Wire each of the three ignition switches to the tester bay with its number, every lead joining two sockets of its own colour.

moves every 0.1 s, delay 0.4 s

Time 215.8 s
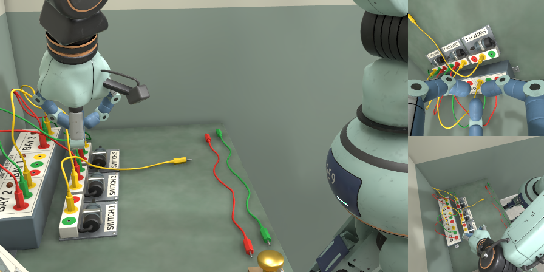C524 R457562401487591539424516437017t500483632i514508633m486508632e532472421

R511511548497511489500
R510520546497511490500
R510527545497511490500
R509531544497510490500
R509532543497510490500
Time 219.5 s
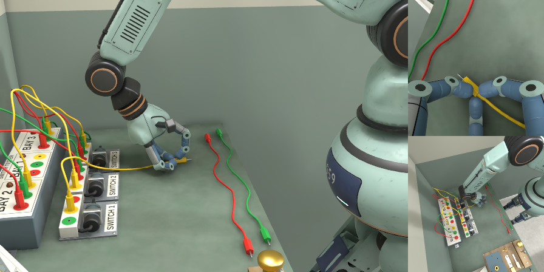C524 R485616472551585514418553478010t500487632i511506633m488507633e507496458

Rt500503499i495498496m506497496
hold
R501500500
R501497500i494497495m507497495
R500490500t500502500i493496495m508496495
R500481500t500504499i493496495
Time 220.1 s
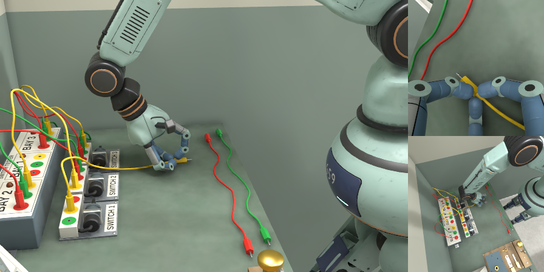C524 R485617472551585514418553478008t500488630i510506632m488506633e507496458

R500482500t500504498i493496495m507496495
R500491500t500505497i491496494m508496494
Rt500503499i492497495m508497495
Rt500502500
hold
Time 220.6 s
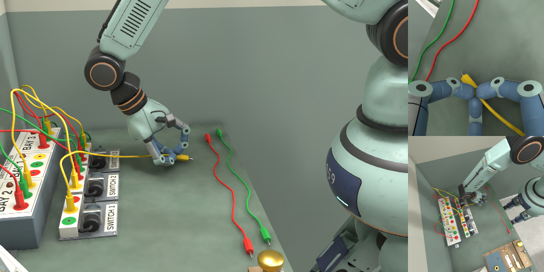C524 R485611472551585514418553478002t500492630i509503631m491504631e509492458

R500499499t500502499i492497495
R497490499499499502500m508497495
R493479498497498505500
R489467497496497509500
R486457496495496511500
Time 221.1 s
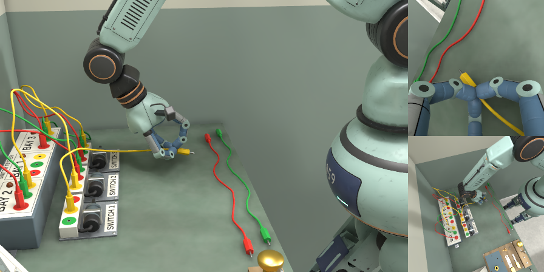C524 R485610472551585514418553478001t500492630i508503631m491504631e509491457

R484452495494495511500t500503499
R483451495494495512500
R484451495494495512500
R484451495494495512500i491496495m509497495
R480456494494495512500
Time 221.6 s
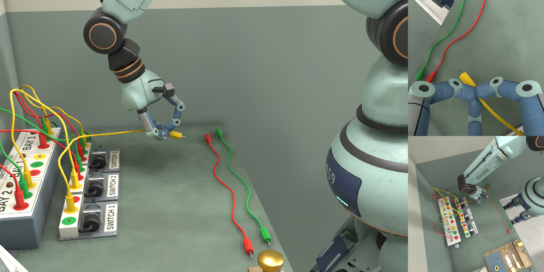C524 R478591469536593509412537469001t500492630i508503632m491503632e521476457

R475461493493495513500
R469471491493495513500
R464480490493494514500
R459487488493494515500t500504498i490496493m510496493
R456490487493494515500t500505497i489495492m511496492
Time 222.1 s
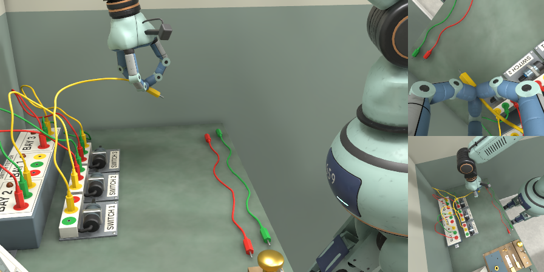C524 R469568466515599501410514458001t500492630i508503633m491503632e535463456

R455495487492494516500
R454500487492494516500
R455507487492494516500
R457513486492494516500
R466522487493494515500
